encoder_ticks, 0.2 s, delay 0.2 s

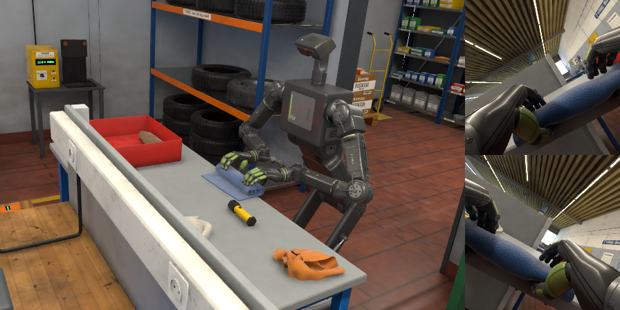R joints 7 38 -67 124 -66 -63 95, 397 -80 874, 76 17 -63, 64 -1 77, 47, tips 16 17 124, 21 77 125, 4 80 125, -13 76 122, -27 78 109. L joints 12 38 -72 124 -64 -67 95, 395 71 875, 75 -18 -64, -65 0 -76, 44, tips 15 -16 124, 21 -76 126, 4 -76 125, -12 -77 122, -27 -79 109. Torso joints 430. Base. Camera 1439 1481 1670, -52 -78 -36, -84 53 8
2131,2484,1291,3461,1301,1330,3127,47,16,17,124,21,77,125,4,80,125,-13,76,122,-27,78,109,2185,2486,1228,3464,1324,1287,3129,44,15,-16,124,21,-76,126,4,-76,125,-12,-77,122,-27,-79,109,430,0,0,2048

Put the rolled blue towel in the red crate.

2126,2483,1289,3462,1301,1328,3123,34,16,24,124,21,71,125,4,74,125,-13,71,122,-27,72,109,2180,2488,1227,3466,1325,1286,3130,30,15,-22,124,21,-68,126,4,-69,125,-12,-69,122,-28,-70,109,430,0,0,2048
